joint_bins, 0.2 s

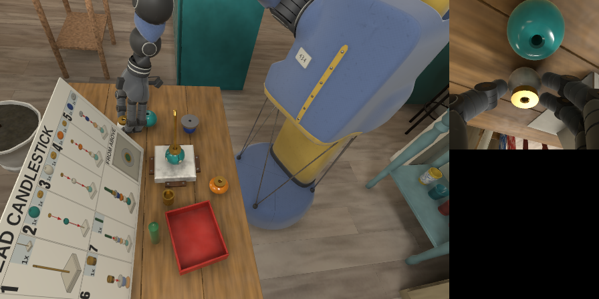R joints 125 37 -124 122 -63 -3 81, 736 -181 39, 34 0 -94, 0 100 0, 44, tips 0 -34 176, 15 32 178, -15 33 178. Torso joints 464. Camera 862 399 663, -44 -44 -79, -82 54 16

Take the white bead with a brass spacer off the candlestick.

137 124 133 134 123 137 139 86 128 124 128 128 132 128 128 132 128 128
